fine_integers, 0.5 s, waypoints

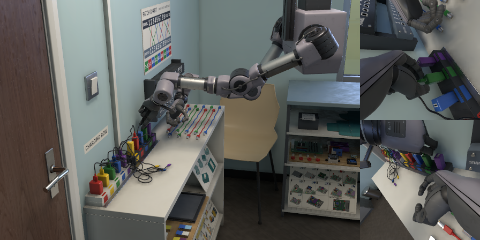R 576 -12 90, -35 79 -50, 92 19 -35, 10, tips 16 29 109, 22 64 109, 5 43 74, -11 40 66, -27 38 59. L 746 21 107, 62 7 -78, 8 99 15, 22, tips 20 -29 124, 22 -65 123, 5 -66 125, -11 -32 66, -26 -32 61. Base. Camera 672 1863 785, -5 -94 -34, -100 6 -3
57572,-1205,9047,-15029,-15099,-4355,955,1563,2905,10855,2243,6392,10935,500,4329,7404,-1133,4030,6573,-2707,3768,5910,74645,2079,10723,1603,24741,1471,2188,2045,-2853,12424,2215,-6521,12330,500,-6560,12490,-1059,-3218,6613,-2588,-3216,6064,0,0,0

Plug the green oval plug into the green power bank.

57545,-1201,9062,-15029,-15098,-4353,964,1558,2860,10779,2204,6386,10933,500,4331,7415,-1144,3964,6522,-2739,3775,5883,74216,2006,11219,1608,24737,1479,1939,2123,-2908,12407,2121,-6067,12668,500,-6567,12487,-1105,-3265,6747,-2581,-3276,6027,0,-7,-2
